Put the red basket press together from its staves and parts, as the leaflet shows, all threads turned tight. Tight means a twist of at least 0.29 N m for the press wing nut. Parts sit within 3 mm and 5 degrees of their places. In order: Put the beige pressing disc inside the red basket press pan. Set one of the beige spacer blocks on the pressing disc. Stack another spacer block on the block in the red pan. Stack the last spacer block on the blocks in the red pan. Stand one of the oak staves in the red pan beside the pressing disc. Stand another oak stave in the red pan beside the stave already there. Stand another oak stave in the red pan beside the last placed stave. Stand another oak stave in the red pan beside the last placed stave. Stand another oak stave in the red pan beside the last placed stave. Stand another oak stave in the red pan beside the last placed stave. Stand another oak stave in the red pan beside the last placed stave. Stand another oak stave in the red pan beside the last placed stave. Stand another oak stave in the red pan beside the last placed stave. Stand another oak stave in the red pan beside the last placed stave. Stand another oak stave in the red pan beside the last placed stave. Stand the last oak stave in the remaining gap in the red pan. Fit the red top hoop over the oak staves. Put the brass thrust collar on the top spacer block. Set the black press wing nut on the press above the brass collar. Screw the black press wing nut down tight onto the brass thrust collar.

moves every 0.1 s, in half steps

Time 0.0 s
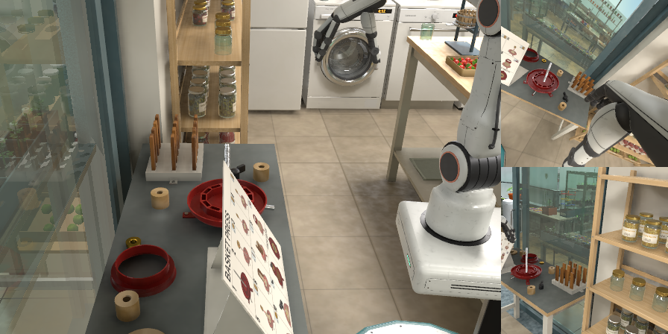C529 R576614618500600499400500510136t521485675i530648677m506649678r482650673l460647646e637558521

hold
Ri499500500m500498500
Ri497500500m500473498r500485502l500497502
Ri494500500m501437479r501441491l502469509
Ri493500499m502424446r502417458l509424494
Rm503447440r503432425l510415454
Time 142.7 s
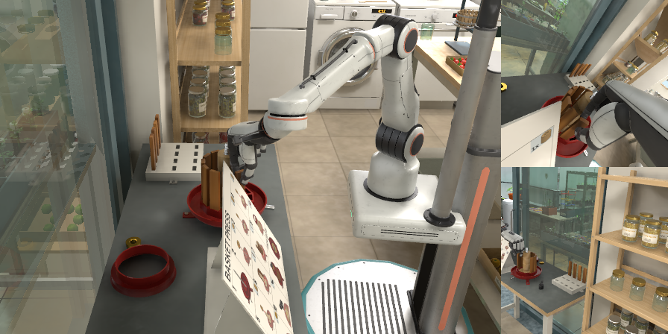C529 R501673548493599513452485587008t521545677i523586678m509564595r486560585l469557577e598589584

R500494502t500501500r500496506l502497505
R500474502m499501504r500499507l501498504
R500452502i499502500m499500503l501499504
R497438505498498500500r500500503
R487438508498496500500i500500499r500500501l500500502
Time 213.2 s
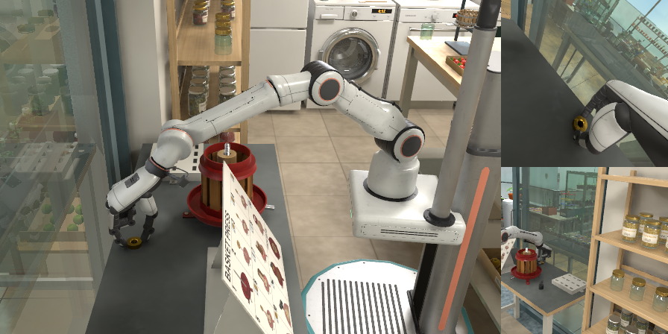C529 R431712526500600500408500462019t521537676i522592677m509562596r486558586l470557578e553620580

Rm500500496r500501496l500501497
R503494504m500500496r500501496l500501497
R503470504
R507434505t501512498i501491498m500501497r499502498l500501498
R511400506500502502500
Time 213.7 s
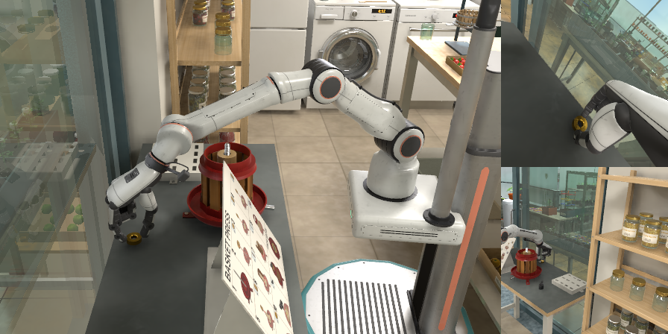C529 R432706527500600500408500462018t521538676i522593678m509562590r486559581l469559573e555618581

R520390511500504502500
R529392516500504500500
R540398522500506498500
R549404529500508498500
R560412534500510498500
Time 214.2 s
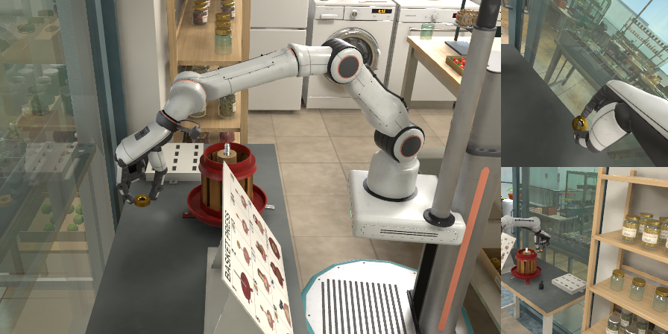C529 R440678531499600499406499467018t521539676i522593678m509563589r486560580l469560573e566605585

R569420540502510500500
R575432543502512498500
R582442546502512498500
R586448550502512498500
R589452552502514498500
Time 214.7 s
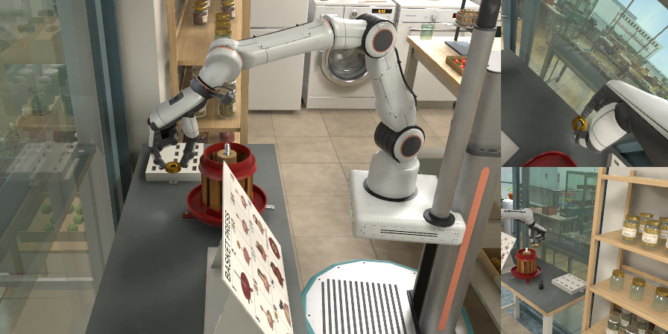C529 R460661543498600499403498478018t521539676i522593678m509563589r486560580l469560573e589590593

R589454552501514496500
R591456551501514496500
R587456552502514498500
R584458550502514498500
R573466542501512496500
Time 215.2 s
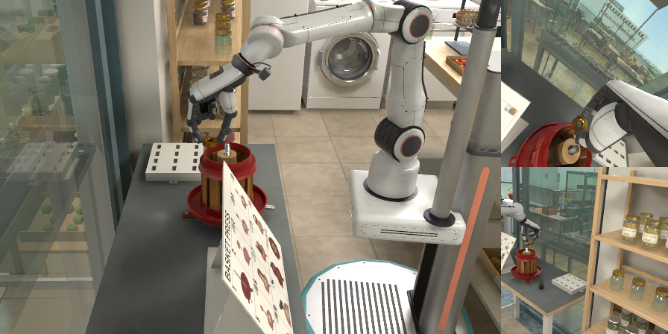C529 R483649557498600499400498491018t521539676i522593678m509563589r486560580l469560573e613583603

R557480532501508496500
R538498523503506495500
R520516513
R509520505
R505510503
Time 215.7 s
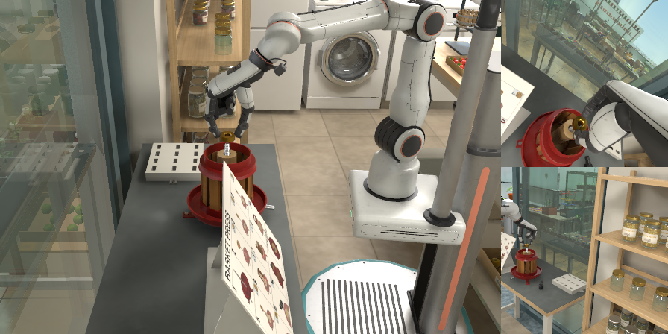C529 R492650562500600500400500496018t521539676i522593678m509563589r486560580l469560573e622583606

R502500502500500500500
hold
hold
R499508504498500498500
R497518505495500497500
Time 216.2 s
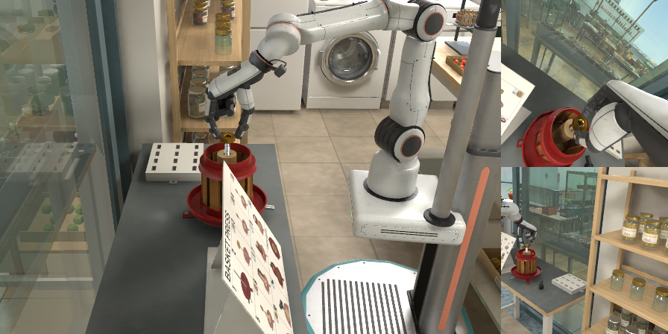C529 R492651562500600499400500496018t521539676i522593678m509563589r486560580l469560573e621583606

R497524505
R500522502498500500500
R502522502
R502522502
R500522502
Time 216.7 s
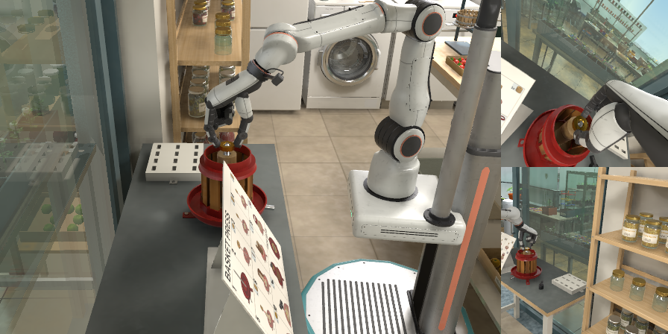C529 R491657562501600498400501496018t521539676i522593678m509563589r486560580l469560573e621583606

R502522502t501508498i501492498m500501500r500501499
R502512502t500503499i500497499
R502504502t500499500i500501500m500499500r500499500
Rt500499500i500501500m500499500r500499500
Rt500498500i500502500
Rt500498500i500502500
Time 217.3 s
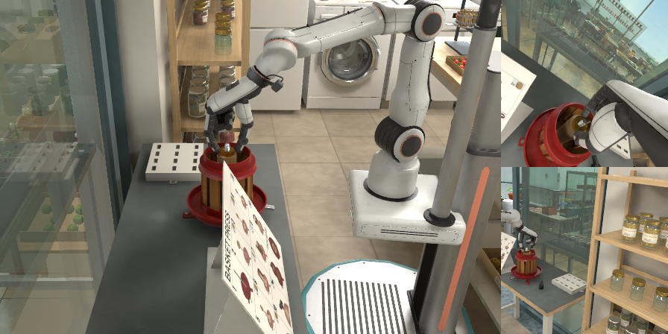C529 R492661562501600498400501496021t521536676i522596678m509563589r486560580l469560573e620583606

Rt500495500i500506500m500500503r500500502l500499502
Rt500495500m500499508r500499502
Rm500499508r500498508l501497507
Rm500500509r500499506l501498504
Rm499500508r500499504l501497505
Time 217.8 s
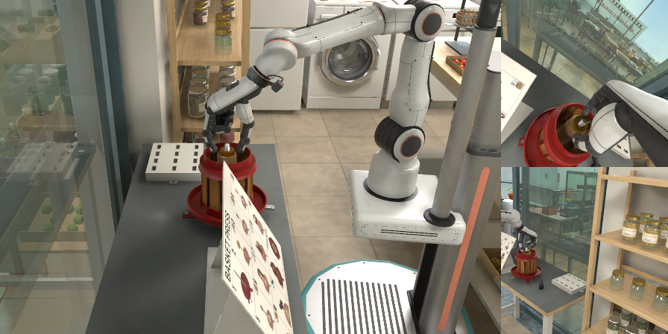C529 R492661562501600498400501496029t521531676i522601678m509562597r486558586l469557578e620583606

Rm499500506r500500503l501498504
hold
Rm500500502r500500503l501500503
Rr500500503
R500494502r500500503l500501502
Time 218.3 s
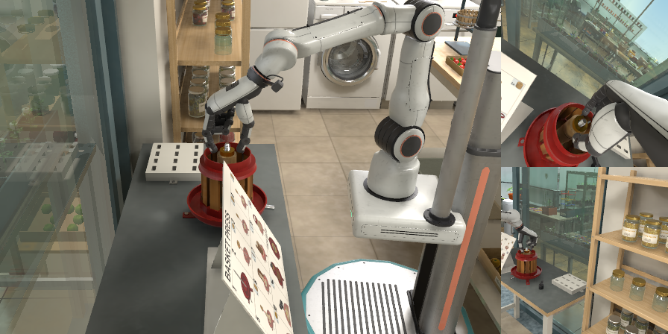C529 R492661562501600498400501496029t521531676i522602678m509561605r486558591l470555583e620583606

R500474502
R502452502t500501500i499498500
R503436504t501503500i500498500m500501500
R503432508t500501500i500499500
R503448518498500498500t500502500i500497500
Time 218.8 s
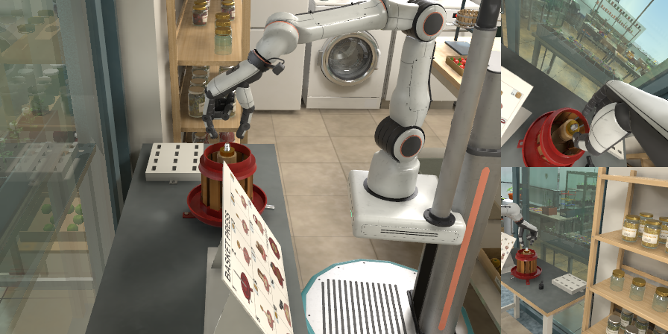C529 R492648563501600498400500496027t521533676i522601678m509562605r486558593l470555585e621583606

R502472528496500499500t500507499i500492499m500500497r500500497l501501497
R505504544494500501500t500501500i500499500m500500501r500499500l501500500
R507530560494500501500t500497500i500502500r500499501l500500501
R507548574492500499500
R508558580492500499500
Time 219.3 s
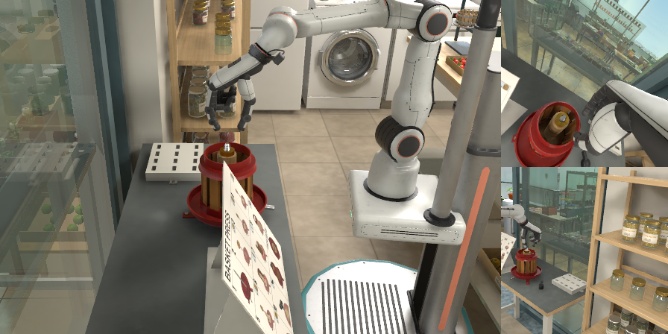C529 R492651575501600492400501495027t521533676i522600678m509562605r486557593l470556585e626583607

R508564584490502501500
R508562584490502501500
R508560584492500501500
R508564584492500499500
R508566582492500499500
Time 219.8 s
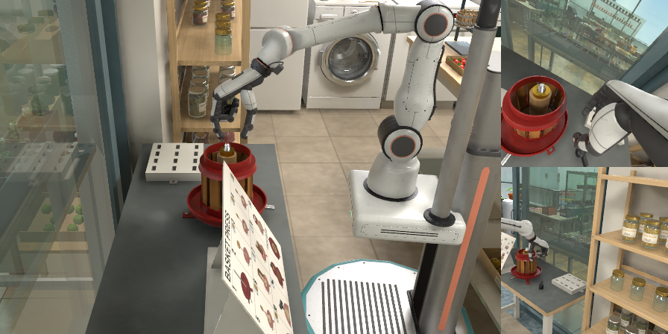C529 R494668597501598482400500496028t521532676i522600678m509562606r486557593l470556585e627583605

R508568578492500501500
R506576566494502501500
R506582554496502501500
R503582536498500500500
R503576522
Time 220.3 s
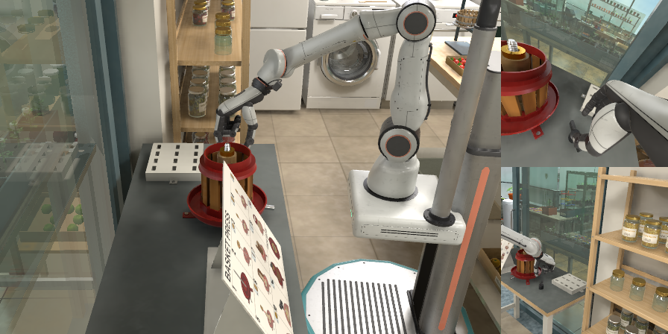C529 R495689613501597475400500496028t521532676i522600678m509562606r486557593l470556585e616583607

R503560510
R503542504
R502520500
hold
hold
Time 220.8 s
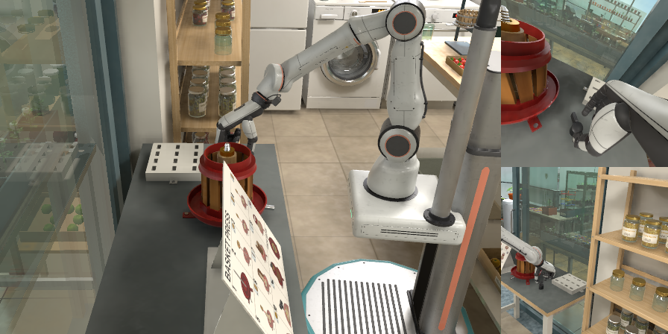C529 R496699614501597476400500496028t521532676i522600678m509562606r486557593l470556585e611584609

hold
hold
R500498500
R500498498
hold
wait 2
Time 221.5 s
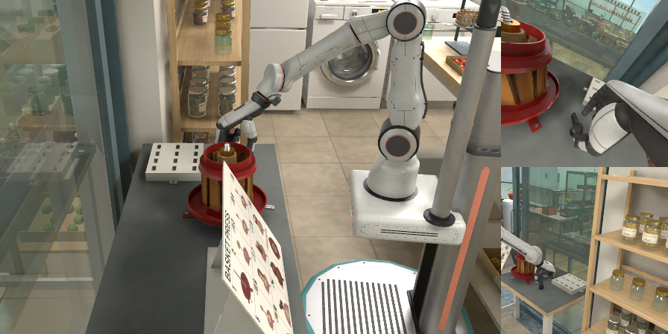C529 R496699614501597476400500496028t521532676i522600678m509562606r486557593l470556585e612584609

R502516502
R504532501
R504538499
R502534500
R502530500
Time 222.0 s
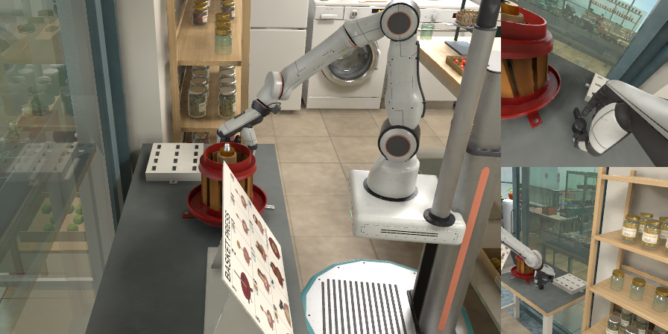C529 R496706614501597476400500496028t521532676i522600678m509562606r486557593l470556585e607584610

R502524500
R502512500
hold
R502500500
Rt500502500i499498500
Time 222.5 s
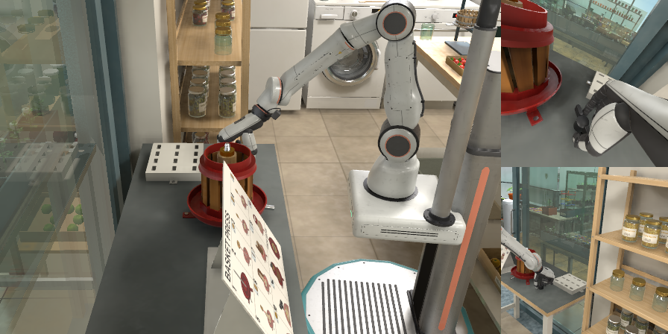C529 R496710614500597476400499496028t521532676i522600678m509562606r486557593l470556585e605585611

Rt500507500i499493500
Rt500511500i500489500
Rt500510500i501490500
Rt500501500i500497499m500500499
Rt501504499i501493498m500500497r500501497l501500497
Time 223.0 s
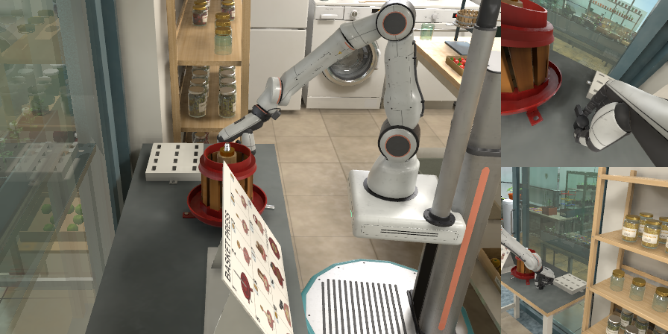C529 R496710614500597476400499496015t521541676i522592678m509562605r486557593l470556585e605585611

Rt501512497i502487496m500499495r500500496
Rt501516496i502485496m500500495r500500496l501501496
R500494502t501518495i502483495m500500495r500500496l501501496
R500480502500498500500m500500495r500500496
R500462500498496500500m500500496r500501496l500501497
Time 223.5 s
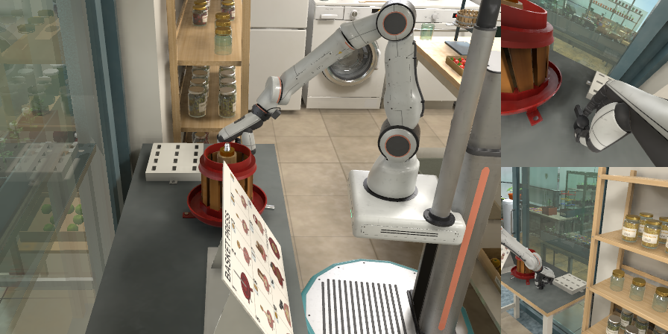C529 R496709614501597476400500495013t521542676i522590677m509562598r486557587l470557579e606584611

R500444500500488500500m500500496r500501496l500501497
R500428500500478500500t502517495m500500496r499501496l500501497
R500414502500472500500t503517496m500500496r499501496l500501497
R498400502500466500500m500501496l500501497
R500398498500464498500
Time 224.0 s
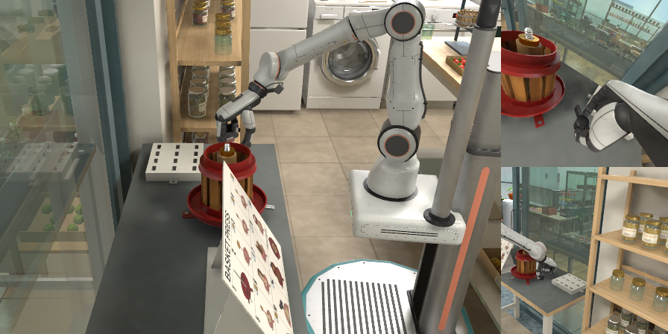C529 R496689614505597477403499475013t521542676i522590677m509562591r486558581l469559574e611584609

R499400492500464498500m500502498r500502498l500501498
R497408482498464498500
R496414470498464498500
R494424458498464498500
R494432446498464498500
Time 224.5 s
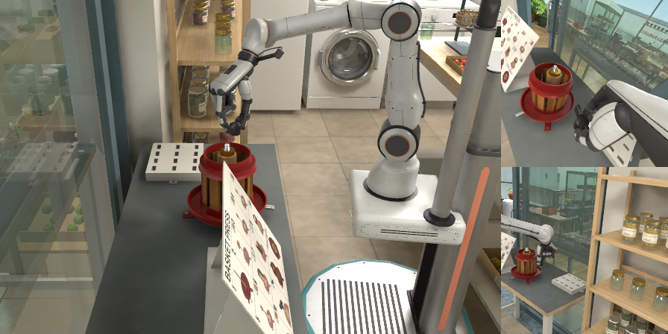C529 R495667609511597480415499447014t522542676i522590677m509564589r486560579l469560572e608584610

R492440434498462498500
R492448422500462498500
R491456412498464498500
R492462406498466498500
R492464406498464498500
